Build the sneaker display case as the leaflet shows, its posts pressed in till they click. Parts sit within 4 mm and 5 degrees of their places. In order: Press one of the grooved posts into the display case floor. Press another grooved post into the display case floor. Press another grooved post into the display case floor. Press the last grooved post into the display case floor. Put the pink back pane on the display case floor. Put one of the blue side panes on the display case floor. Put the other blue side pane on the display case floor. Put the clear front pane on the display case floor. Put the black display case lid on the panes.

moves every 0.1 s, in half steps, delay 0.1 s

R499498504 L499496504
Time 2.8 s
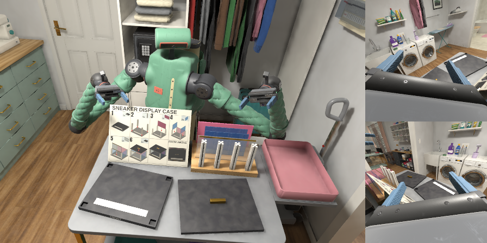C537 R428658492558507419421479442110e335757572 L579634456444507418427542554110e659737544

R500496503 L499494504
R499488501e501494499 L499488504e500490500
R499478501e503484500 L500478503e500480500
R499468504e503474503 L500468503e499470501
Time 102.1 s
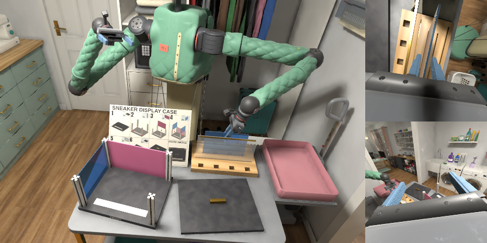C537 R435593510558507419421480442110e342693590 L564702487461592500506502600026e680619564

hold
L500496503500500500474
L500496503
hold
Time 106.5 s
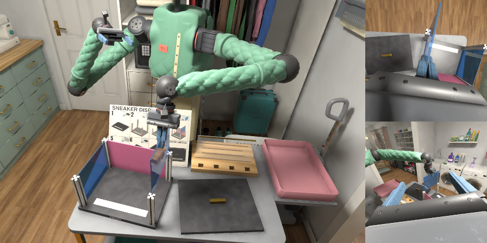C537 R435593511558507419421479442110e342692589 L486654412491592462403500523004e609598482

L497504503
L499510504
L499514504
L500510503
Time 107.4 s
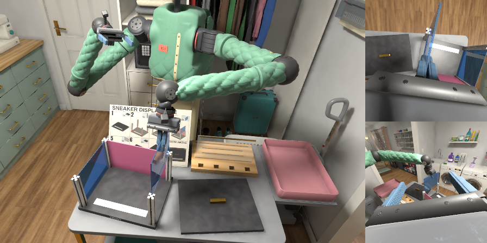C537 R435593510558507419421480442110e342692589 L486658411491592462403499523004e609600481

L499564504e483528489
L499578501e483532489
L499588504e483540489
L499588504e479542488
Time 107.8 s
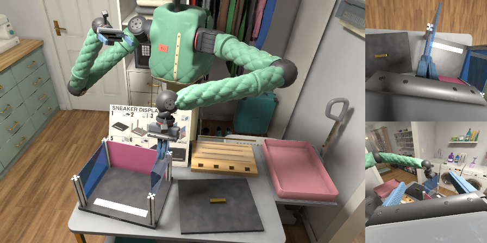C537 R435593510558507419421480442110e342692589 L486670411491592462403500523004e608605481

L499588504
L499584504
L500568503
L500550503
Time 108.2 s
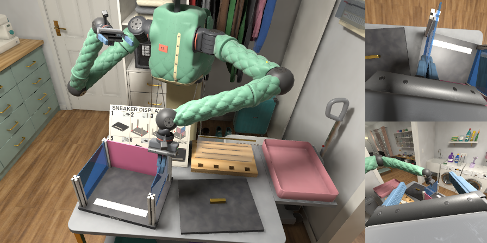C537 R435593510558507419421480442110e342692589 L486690411491592462403500523004e607613479

L499536504
L499524504
L499510504
hold
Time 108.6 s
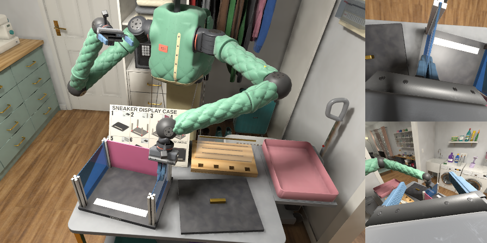C537 R435593510558507419421480442110e342692589 L486699411491592462403500523004e606617479

hold
L500498503500500500522
hold
hold
hold
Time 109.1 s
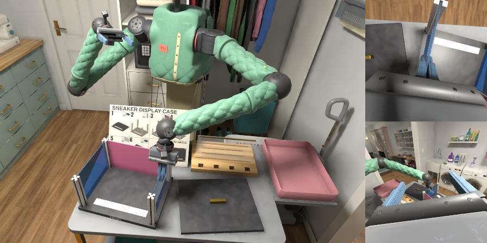C537 R435593511558507419421480442110e342692589 L486699412491592462403500523004e606617479

hold
hold
L499492501
L499472501e487486493
L500446503
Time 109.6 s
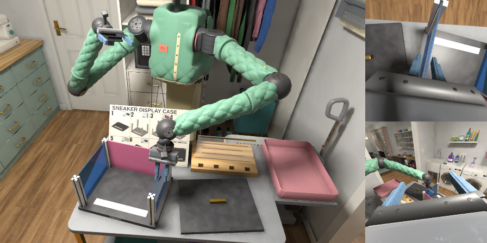C537 R435593510558507419421480442110e342692589 L486699411491592462403500523026e606618479

L507424510
L516418518501502499500
L526438525500512500500
L533466532500524500500
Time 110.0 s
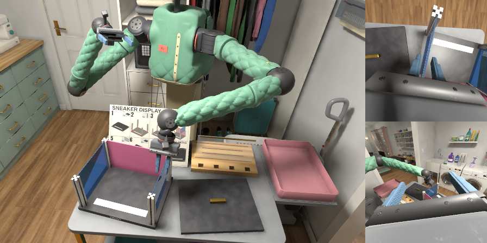C537 R435593510558507419421480442110e342692589 L488687413491592462403500524026e609611481

L550490543500534500500e558502532
L560494553500538500500e571500541
L569498558500540500500
L567496560500540500500
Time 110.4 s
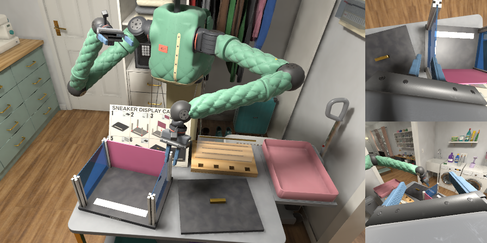C537 R435593510558507419421480442110e342693589 L498683421483592465410500544026e623610488

L569498561501540501500
L566496561501540501500
L564498560500538500500e564506557
L564498560500538500500e564504560
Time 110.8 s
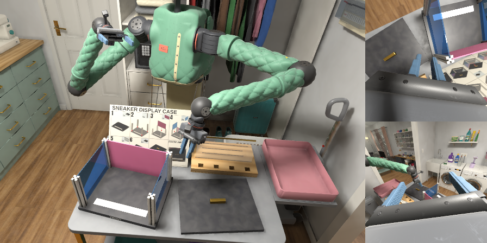C537 R435593511558507419421479442110e342693589 L512682433473592471426499568026e641612502

L566498559500540500500e562508563
L569498561500540500500e560508567
L570498563500540500500
L567494560500540500500
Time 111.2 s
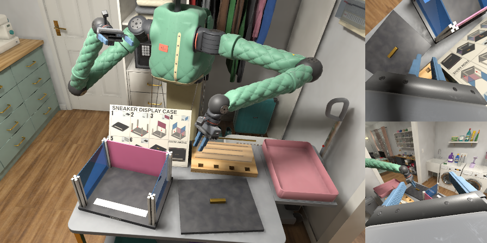C537 R435593511558507419421480442110e342693590 L526683445466592480448500586026e655613517

L569496561501540501500
L569498561501538501500
L569498561500540500500
L567498560500540500500
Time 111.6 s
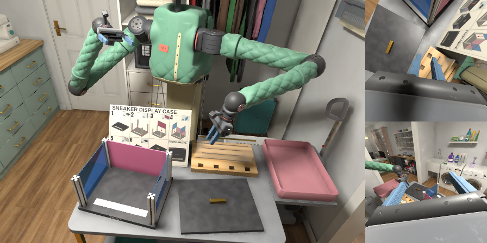C537 R435593510558507419421480442110e342693590 L541682457460591490474499597026e667616533

L557498553500540500500
L550500546500536500500
L556512549500524500500
L563524553500510500500
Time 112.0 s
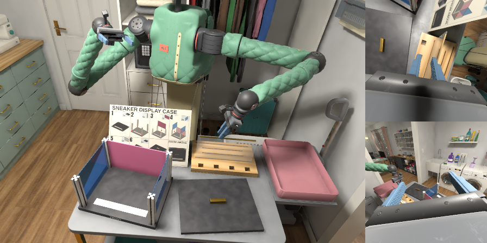C537 R435593511558507419421479442110e342693590 L554683468459591501502500600026e674617546

L557528547
L537520533e510506535
L517510517e503508511
hold
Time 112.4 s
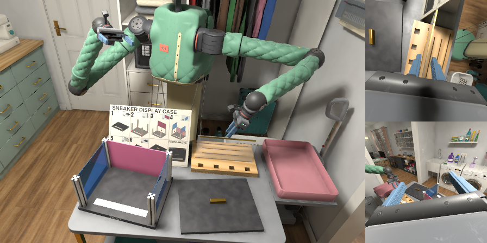C537 R435593511558507419421479442110e342693590 L565688477459591503506500600026e679618560

L497498500
hold
hold
hold
